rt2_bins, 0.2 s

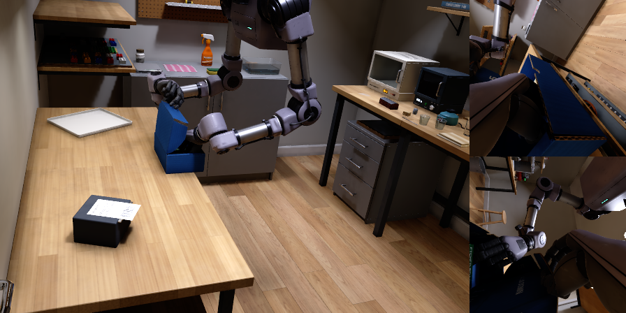R 317 -59 1002, 39 83 -40, -67 56 49, 11, tips 17 43 118, 23 73 125, 5 65 122, -11 40 62, -27 38 56. L 279 50 839, 41 -8 -91, 5 100 -7, 20, tips 15 -29 124, 22 -64 125, 5 -64 125, -11 -40 66, -27 -38 59. Base. Camera 652 1407 1485, -36 -84 -40, -93 34 11

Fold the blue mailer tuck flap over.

0 125 118 134 130 148 121 167 126 112 132 129 133 129 128 134 130 128 128 131 128 128 130 128 128 128 128 128 128 175 128 128 128 128 128 128 128 128 128 128 128 128 128 128 128 128 128 128
